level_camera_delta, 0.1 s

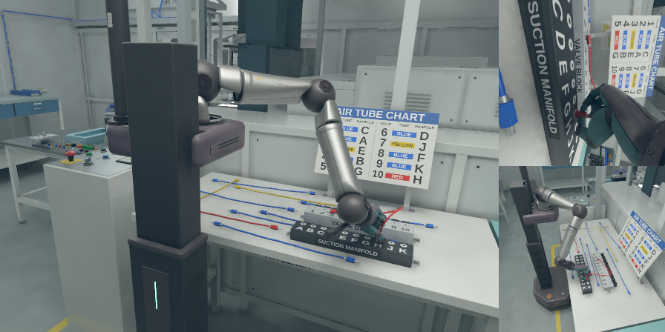R 409 504 953, 72 69 6, 0 -8 100, 2, tips 15 34 107, 19 57 109, 6 45 64, -10 42 57, -22 41 52. Base. Camera 554, 1 29 96, 100 -2 0

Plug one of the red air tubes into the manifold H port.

R500501501500500500508t503492500i498510498m500498509r500499507l501499506
